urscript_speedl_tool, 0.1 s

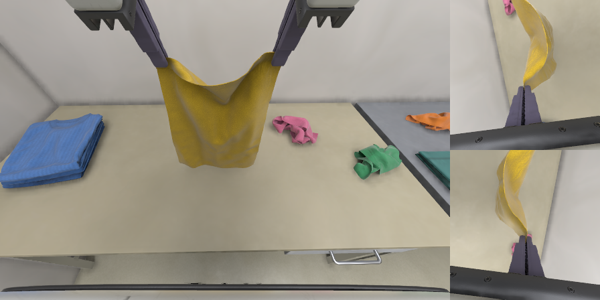R 101 122 328, 0 87 50, 0 -50 87, 2. L -121 123 325, 0 86 50, 0 50 -86, 3. Base. Head 0 50. Camera 1368, 0 77 64, 100 0 0

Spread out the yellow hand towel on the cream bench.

speedl(in_tool([-0.004, 0.000, 0.001, -0.03, 0.05, -0.01]), a=5) # right
rq_move(255) # right
speedl(in_tool([0.000, 0.000, 0.000, 0.00, 0.00, 0.00]), a=5) # left
rq_move(255) # left
set_base([0.000, 0.000, 0.52])
set_head([0.00, 0.00])
